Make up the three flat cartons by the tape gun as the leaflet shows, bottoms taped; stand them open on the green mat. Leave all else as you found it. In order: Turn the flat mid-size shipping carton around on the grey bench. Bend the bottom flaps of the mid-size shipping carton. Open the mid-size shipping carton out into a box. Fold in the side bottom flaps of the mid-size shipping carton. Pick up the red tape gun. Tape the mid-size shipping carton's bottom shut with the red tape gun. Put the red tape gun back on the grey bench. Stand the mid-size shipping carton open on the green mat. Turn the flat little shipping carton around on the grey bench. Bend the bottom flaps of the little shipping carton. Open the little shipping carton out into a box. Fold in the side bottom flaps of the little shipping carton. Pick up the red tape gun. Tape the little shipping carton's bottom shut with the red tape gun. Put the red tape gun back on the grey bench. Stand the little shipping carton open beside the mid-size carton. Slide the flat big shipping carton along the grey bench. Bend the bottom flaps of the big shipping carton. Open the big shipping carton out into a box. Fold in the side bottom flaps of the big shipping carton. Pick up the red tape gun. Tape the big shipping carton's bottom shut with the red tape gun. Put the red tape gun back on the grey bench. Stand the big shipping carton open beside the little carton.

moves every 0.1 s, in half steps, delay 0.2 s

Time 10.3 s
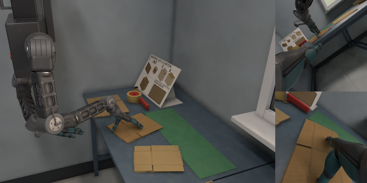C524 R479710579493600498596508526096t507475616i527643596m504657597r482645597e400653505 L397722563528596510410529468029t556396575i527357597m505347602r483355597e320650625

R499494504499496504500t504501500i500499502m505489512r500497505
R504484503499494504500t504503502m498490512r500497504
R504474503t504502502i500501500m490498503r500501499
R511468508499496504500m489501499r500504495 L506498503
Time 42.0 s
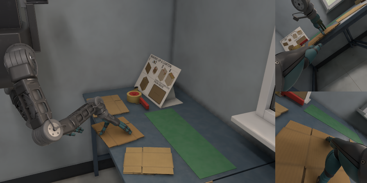C524 R462708568491600499599509512096t504480618i527644597m505653602r482645597e403651483 L396722569528596510410530468029t556396575i527357597m505347602r483355597e304661627

R479514492500500502500t504499500m498493509
Rt504502502i499498503m500490512r501499500
Rt504503502i499496504m502490512r501500499
R490510497499502506500t504504503i499495505m504492510r501500499
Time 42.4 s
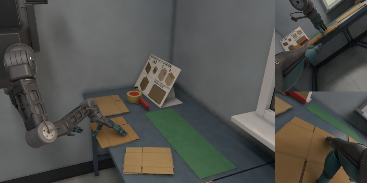C524 R455710565493600499599508513096t508472615i527645595m502658597r482646597e399651479 L395722569528596510410530468029t556396575i527357597m505347602r483355597e304661627

R478510496499510506500t504506503i500497503m505492509r500500501
R466510493499518506500t504507504i500497503m505493508
R470510493499516506500t504507504m503495506
Rt504502502i499499502m498493508
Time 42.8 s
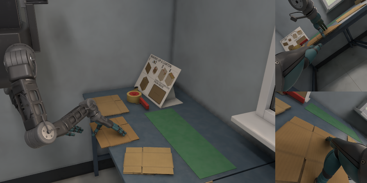C524 R454710565493600499599507508096t512475617i527643598m507657598r483646597e398652479 L395722569528596510410530468029t556396575i527357597m505347602r483355597e304661627

hold
R494508497
R492508497
R483510492499502508500t500497498i500502497m495496505
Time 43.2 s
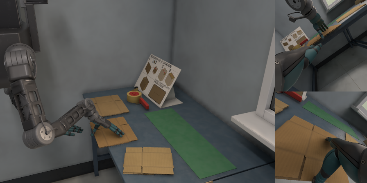C524 R451710565493600500600507504096t516478619i527643598m509657598r483645598e396653479 L395722569528596510410530468029t556396575i527357597m505347602r483355597e304661627

R475508490t499496498i500504495m492493508
R479508492t499498499i500504495m489490511
R488508495i500501498m489489512r499501498
Ri500499501m493489512r499503495
